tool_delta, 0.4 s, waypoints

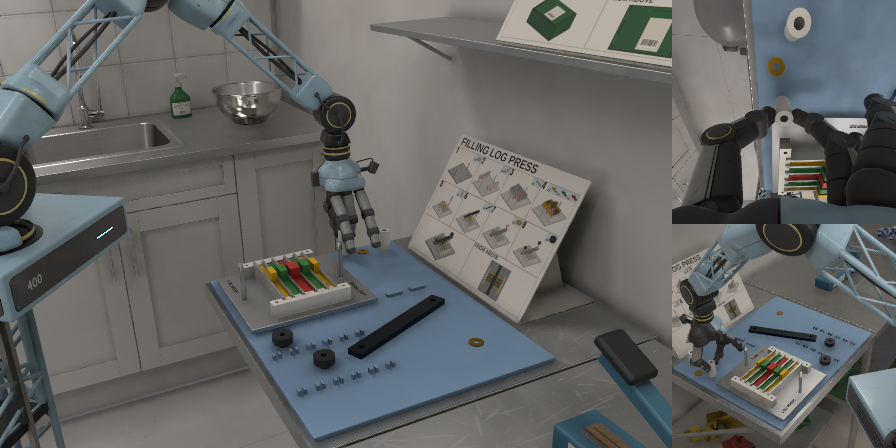R -12 609 1466, 3 100 -5, 41 -5 -91, 17, tips 0 -22 175, 30 109 169, 0 18 178, -30 108 170. Camera 1489, -2 37 93, 100 4 0

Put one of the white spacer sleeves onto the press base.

R461518433500500500485t500514495i500489506m500477491r500491506
